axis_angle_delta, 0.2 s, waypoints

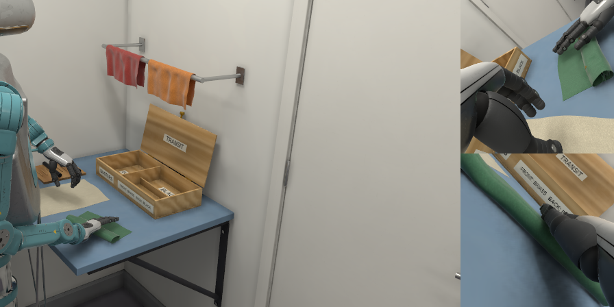R 329 35 765, 35 22 -91, 77 50 41, 30, tips 55 104 74, 26 143 97, 4 154 102. L 284 280 888, 11 -9 -99, -76 63 -14, 44, tips 15 -17 124, 21 -76 125, 4 -77 126. Base. Camera -52 -1382 1675, 49 80 -36, 87 -49 9

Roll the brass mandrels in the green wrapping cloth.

right position: 0.0 0.0 -0.2; thumb: 0.0 0.0 0.0; index: 0.0 0.0 0.0; middle: 0.0 -0.1 0.1
left position: 0.0 0.0 0.0; gripper: 4.5; thumb: 0.0 0.0 0.0; index: 0.0 0.0 0.0; middle: 0.0 0.0 0.0
base: 0.0 0.0 0.0
